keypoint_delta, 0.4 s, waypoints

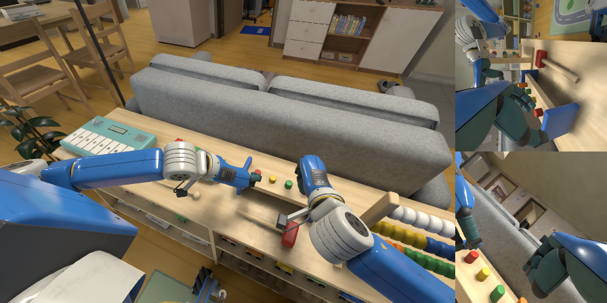R 193 423 317, 7 80 60, 9 -61 79, 0, tips 21 43 81, 18 44 123, 7 43 74. L 43 473 342, 29 71 64, -91 0 42, 51, tips 15 -9 124, 21 -73 125, 4 -76 126. Camera 586, 0 74 68, 100 0 0

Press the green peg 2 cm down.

R506475486501500499501500499t500501500i500502500m500500500 L482458485488500505511500494t500501500i500488500m501490499
